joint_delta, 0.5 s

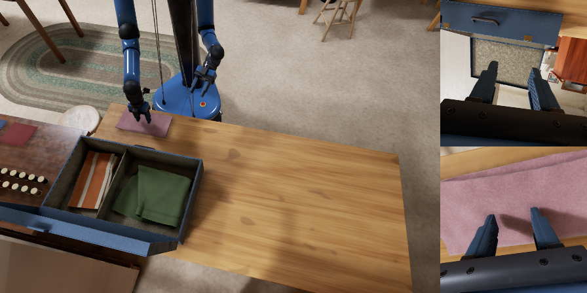R joints -23 44 44 -1 -84 21, 650 22 33, 7 0 -100, -3 100 0, 50. L joints 26 -11 124 46 -56 -44, 539 300 199, 93 -20 -31, 22 98 0, 47. Torso joints 657. Base. Camera 1314 622 1170, -46 -13 -88, -24 97 -1

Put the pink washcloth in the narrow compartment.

R499505481501511496500 L500500500501500500500 B500500500
